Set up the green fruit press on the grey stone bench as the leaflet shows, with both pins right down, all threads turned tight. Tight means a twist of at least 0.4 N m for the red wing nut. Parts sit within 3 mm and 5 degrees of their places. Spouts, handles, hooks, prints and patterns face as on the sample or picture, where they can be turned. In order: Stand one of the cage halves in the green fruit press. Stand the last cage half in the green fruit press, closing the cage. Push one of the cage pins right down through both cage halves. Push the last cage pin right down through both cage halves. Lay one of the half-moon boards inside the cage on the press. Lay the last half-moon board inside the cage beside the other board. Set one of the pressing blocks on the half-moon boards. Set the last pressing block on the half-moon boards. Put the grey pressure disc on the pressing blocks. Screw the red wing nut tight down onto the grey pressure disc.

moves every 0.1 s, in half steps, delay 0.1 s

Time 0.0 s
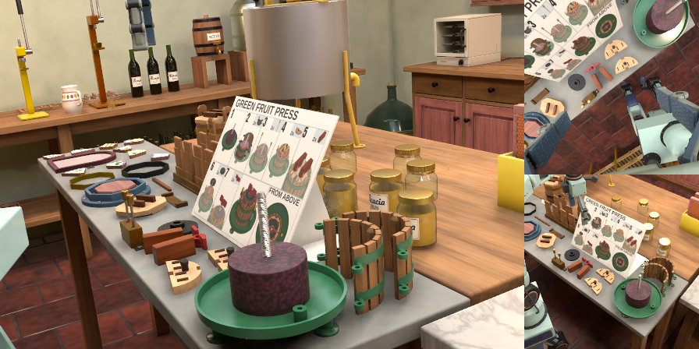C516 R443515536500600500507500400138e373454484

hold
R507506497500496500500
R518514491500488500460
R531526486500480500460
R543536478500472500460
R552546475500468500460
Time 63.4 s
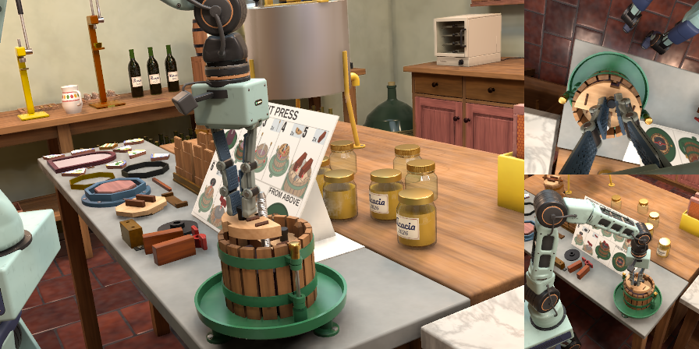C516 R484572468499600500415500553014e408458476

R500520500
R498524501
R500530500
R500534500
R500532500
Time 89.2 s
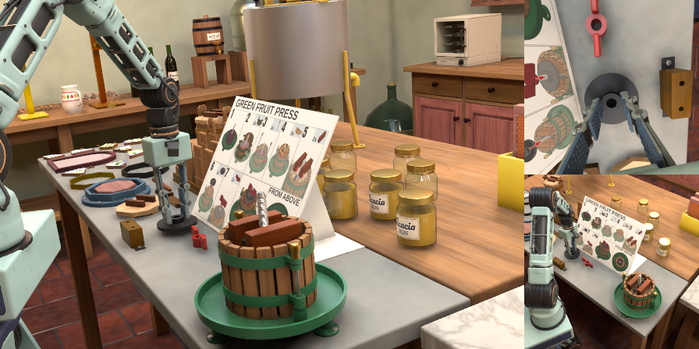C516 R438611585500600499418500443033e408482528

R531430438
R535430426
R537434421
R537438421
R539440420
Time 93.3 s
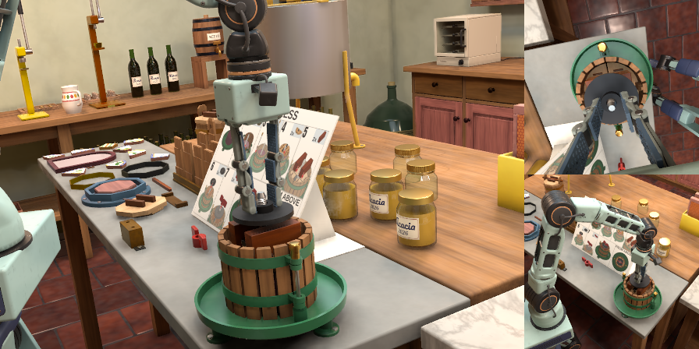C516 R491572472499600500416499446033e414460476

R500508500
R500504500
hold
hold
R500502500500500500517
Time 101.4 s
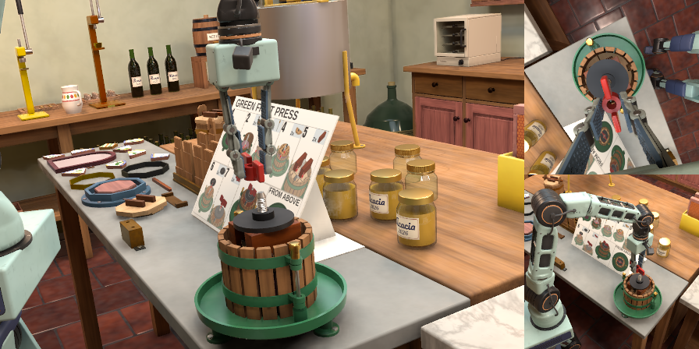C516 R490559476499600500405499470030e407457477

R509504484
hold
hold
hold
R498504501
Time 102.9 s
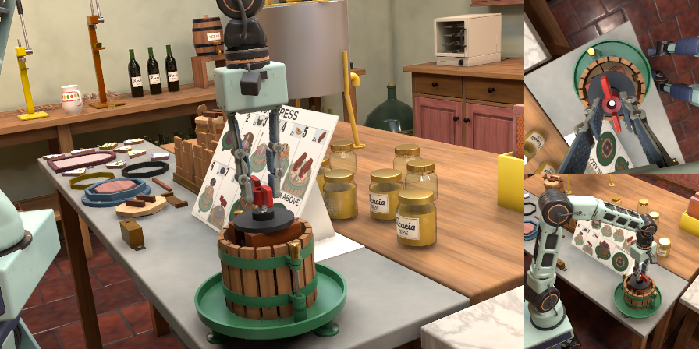C516 R492568472500600500404500470030e412459478

R502504499500504500500
R500502500500530500500
R500502500500560500500
R500502500500584500500
R500502500500598500500
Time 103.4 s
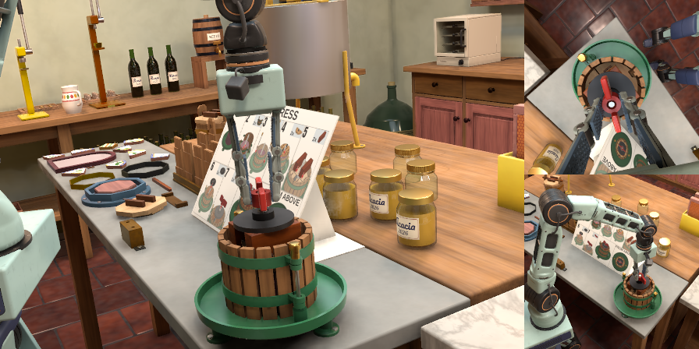C516 R491568472500600500400500501030e412459479

R500502500500602500500
R500502500500596500500
R500502500500560500500
hold
hold
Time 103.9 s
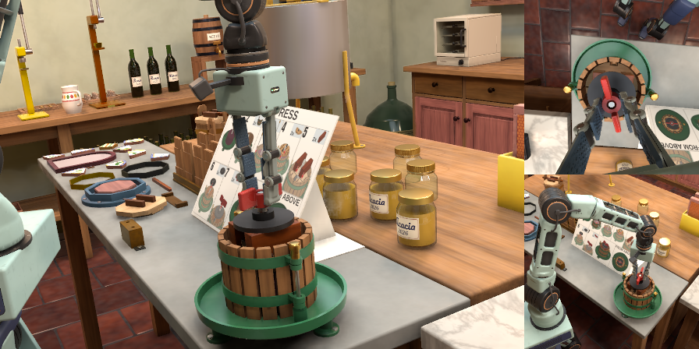C516 R491568472500600499427501568030e412460482

hold
R500502500500500500515
R500498500
R500482500
R500466500
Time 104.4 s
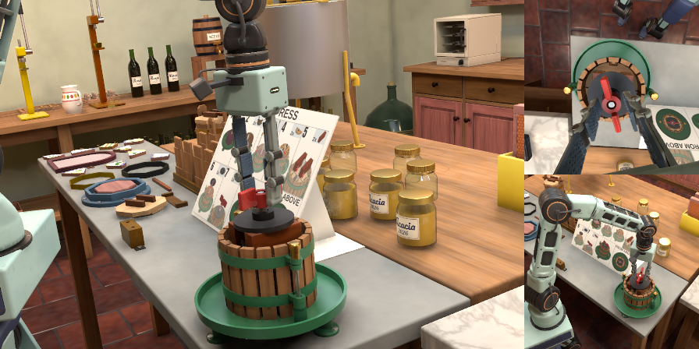C516 R491568472500600499427501568045e412460482

R501460497
R508460493500500500460
R520474481500500500460
R532490472500500500460
R533506470500500500464
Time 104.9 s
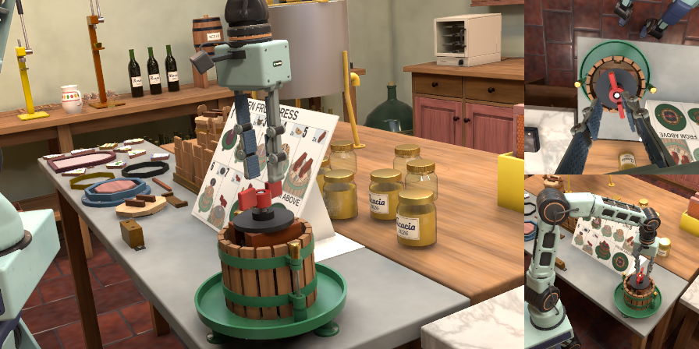C516 R494559469501600499427501568030e410459480

R525516477
R514524486
R500526494500498500500
R468516489500490500500
R439504483500482500500
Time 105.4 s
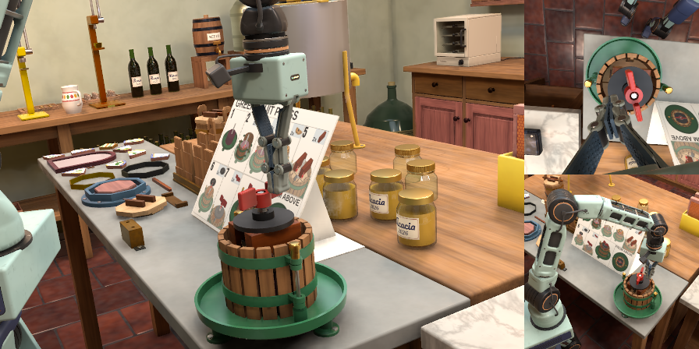C516 R498564465500600499426500567000e417462481

R425500502500478500500
R432500529500476500500
R452502558498476501500
R480500573500476500500
R518502572501476502500
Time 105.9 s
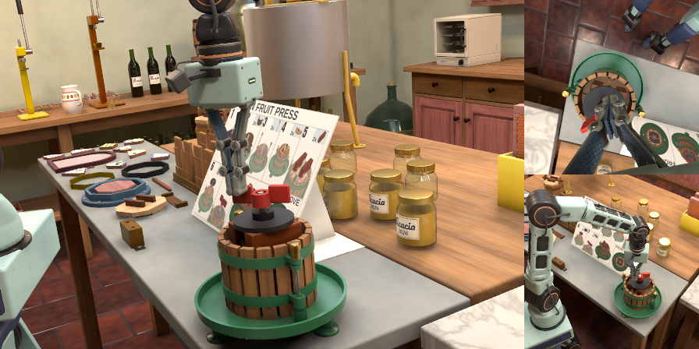C516 R482564471501600499413502550000e403456476

R547502563501476502500
R567502533501476502500
R575500500503476501500
R568500464502478499500e558524516
R549502440501478497500
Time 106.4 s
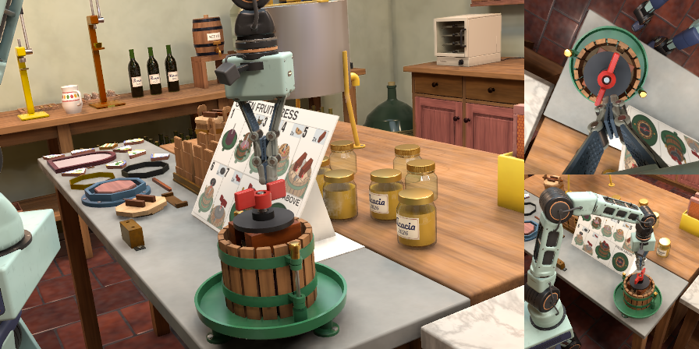C516 R497565480499600500404500529000e414460483

R514500428501478497500
R483500425499476498500
R451500442499476498500
R431500467500476500500
R425500502500478500500
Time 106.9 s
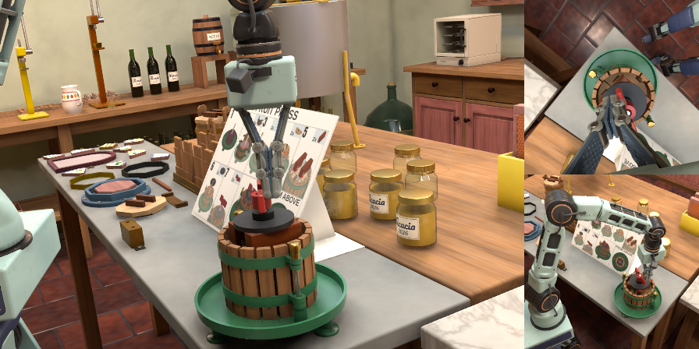C516 R494565463500600500400500507000e415460478

R432500534498478501500
R455502561498476501500
R485502575499476503500
R518502572501476504500
R550500560501476502500
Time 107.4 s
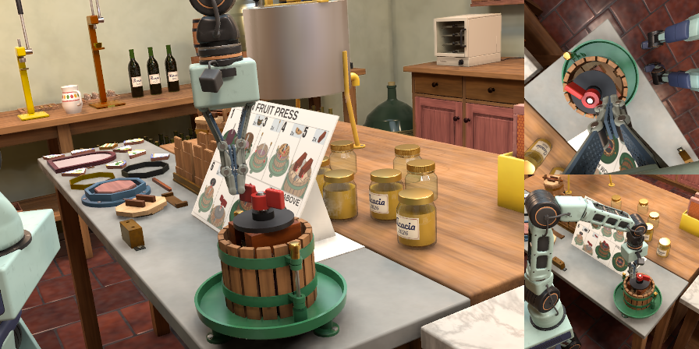C516 R483565476500600499401500485000e402456475

R569502528500478500500
R577502499502478499500
R565502463502478499500
R546500437502476499500
R513500426501476497500
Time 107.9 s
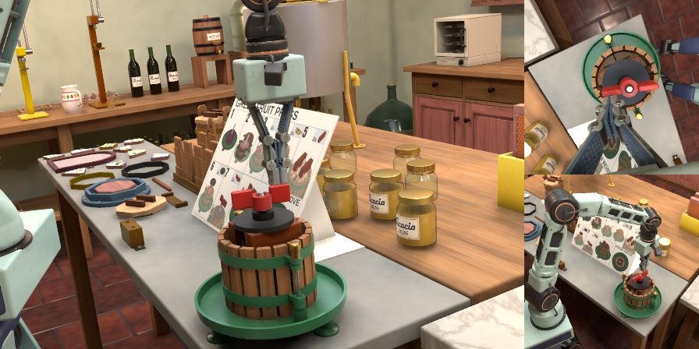C516 R499566477499600500407499464000e417461481

R479500426499478498500
R448500445499478498500
R431500472500476500500
R425500506498476501500
R433500537498476501500
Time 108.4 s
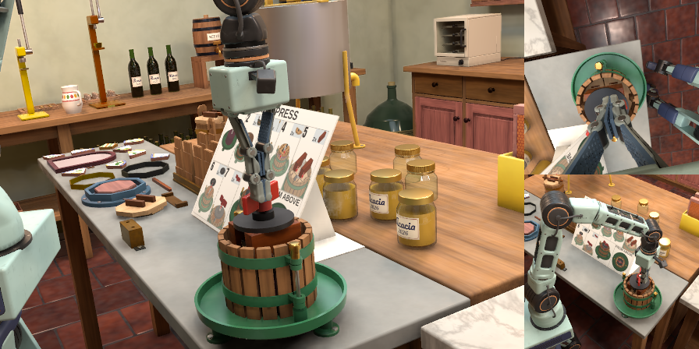C516 R489566463500600500417500445000e412459474

R458500562498476501500
R487502574499476503500
R522502571501478502500
R551502557501478502500
R571502528500476500500
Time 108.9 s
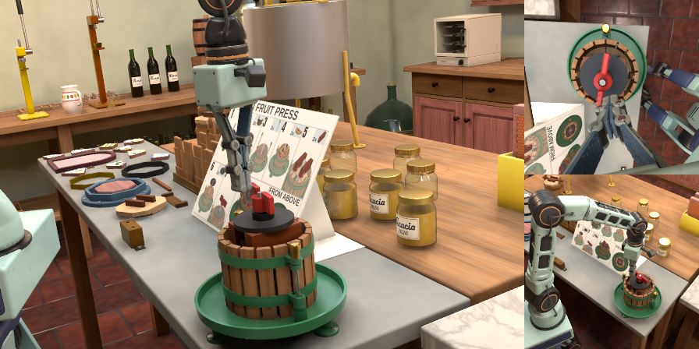C516 R485566479500600500431500428000e405456475

R578502495500476500500
R564500461502478499500
R543500435502478499500
R508500424501476497500
R477500427501476497500
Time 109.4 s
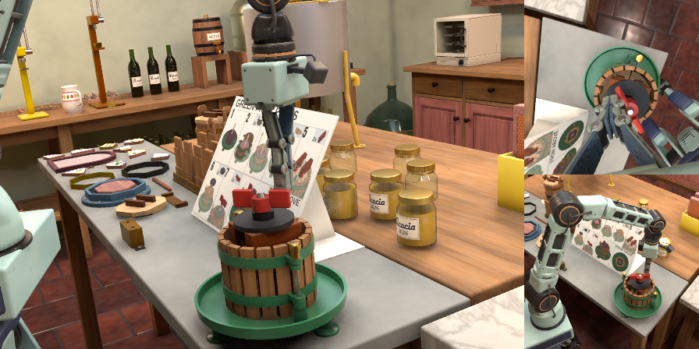C516 R501566472499600500449499414000e420462478

R446500446499478498500
R431500472497478499500
R438500495498482501500
R452500510499486503500
R478502511
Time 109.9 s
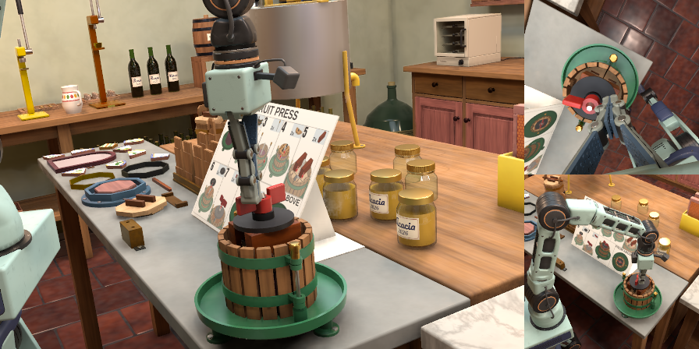C516 R487566463500600500466500406000e409457472

R493502505500498500500
hold
hold
R501482502
R505466507500502500540
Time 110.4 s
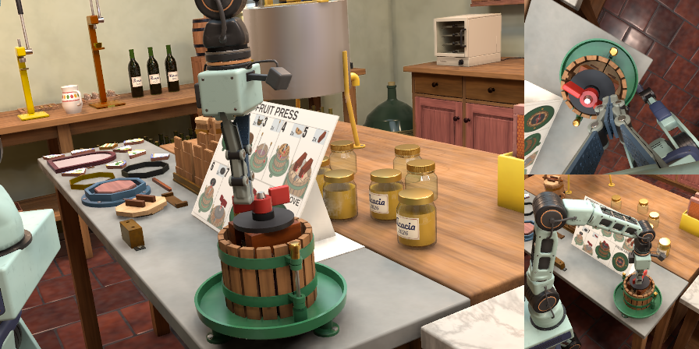C516 R485566464500600500468500405000e406457472

R518470523500506500540
R528486538500510500540
R528508538501508502540
R519522527500506500536
R511532511
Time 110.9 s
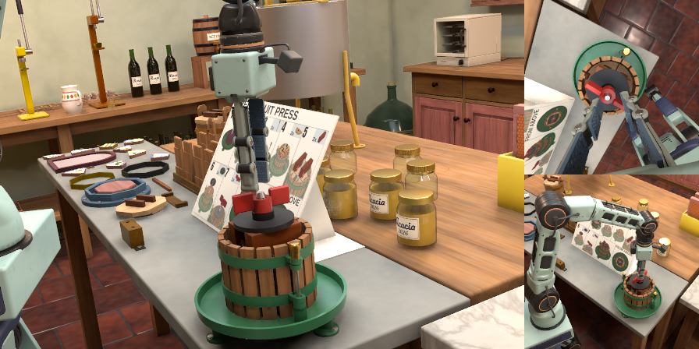C516 R490563471499600500462500407042e409457473

R503534503
R500522500500500500500
hold
R500500500
hold
R500500500500504500500
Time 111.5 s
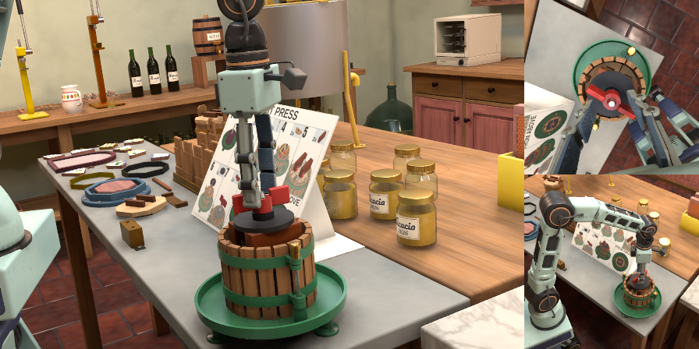C516 R491568472500600500462500408056e412459475

R500500500500526500500
R500500500500548500500
R500500500500560500500
R500500500500562500500
R500500500500560500500
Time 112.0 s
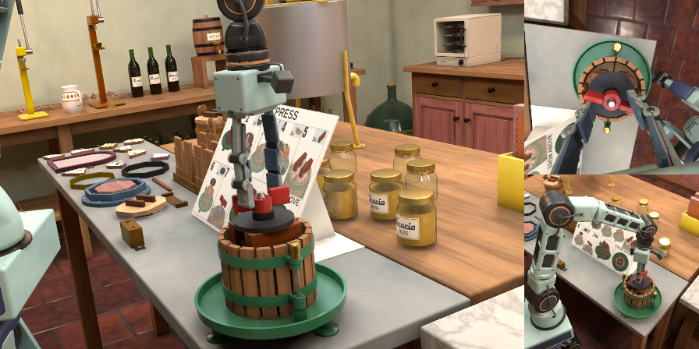C516 R491568472500600500431500428056e412459475

R500500500500558500500
R500500500500550500500
R500500500500538500500
R500500500500532500500
R500500500500532500500
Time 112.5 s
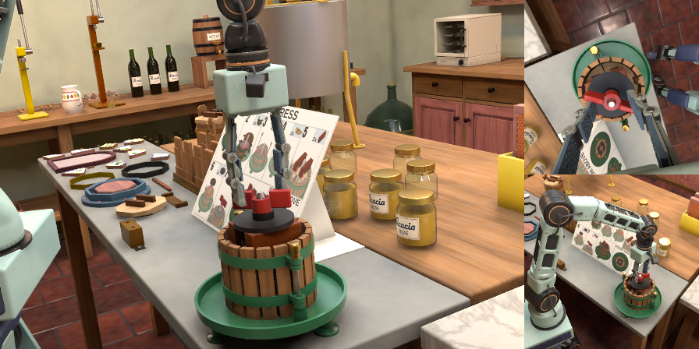C516 R491568472500600500406500466056e412459477

R500500500500532500500
R500500500500532500500
R500500500500532500500
R500500500500532500500
R500500500500532500500
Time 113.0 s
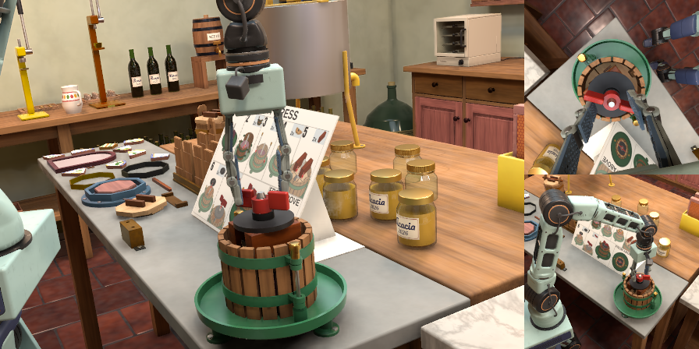C516 R491568472500600500400500495056e412459478

R500500500500532500500e498502512
R500500500500532500500
R500500500500532500500
R500498500500532500500
R500498500500532500500
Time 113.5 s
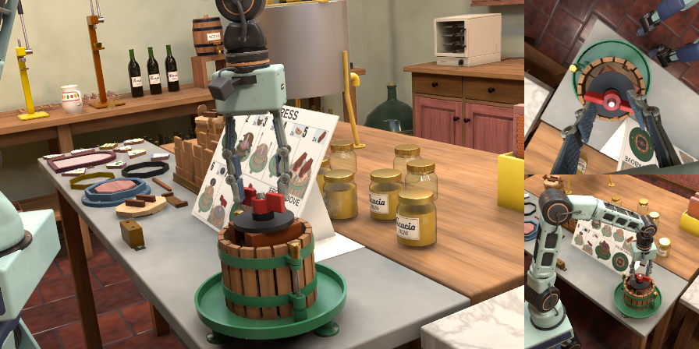C516 R491568472500600500403500525056e412459480

R500498500500526500500
R500500500500490500500
R500500500500484500500
hold
hold
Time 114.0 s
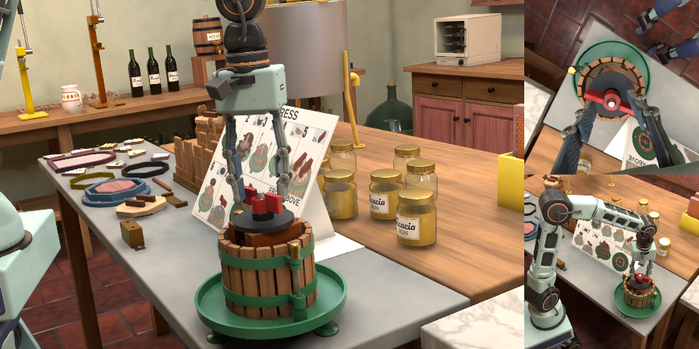C516 R491568472500600499404500528056e412459480

hold
R500482500500496500500
R498458501500492500500
R492434501500490500500
R485420500500488500540
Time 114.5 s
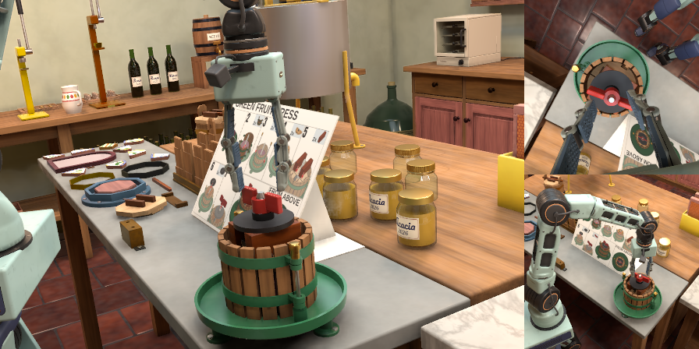C516 R491562472500600500403500525056e410459479

R475416497500492500540
R467426498500498500540
R472444500501500502540
R482464498499500503540
R493484499499500503540
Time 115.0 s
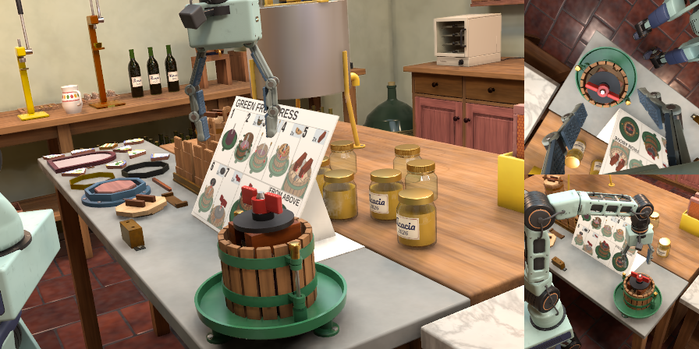C516 R484543472500600500402500520099e398455473

R498496501500500500532
hold
hold
hold
hold
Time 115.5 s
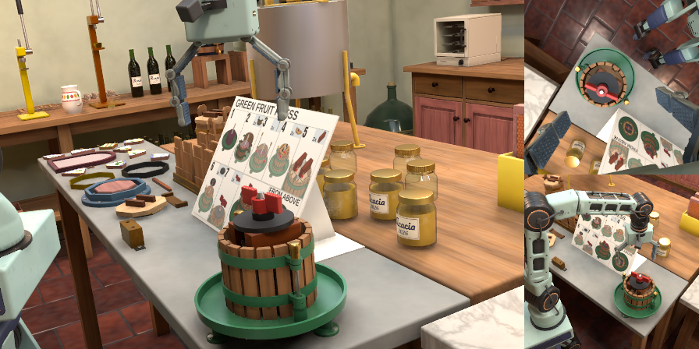C516 R484542472500600500402500520138e397455472

hold
hold
hold
hold
hold
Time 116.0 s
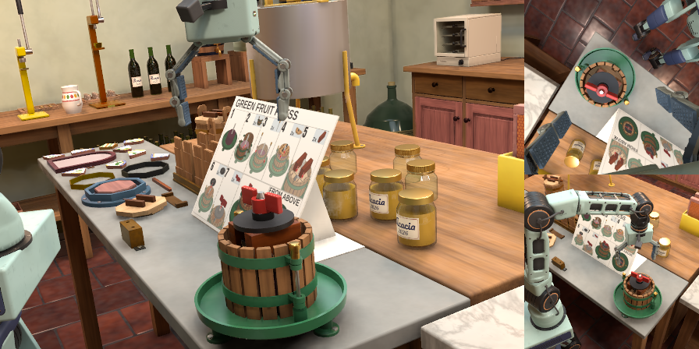C516 R484542472500600500402500520138e397455472

done
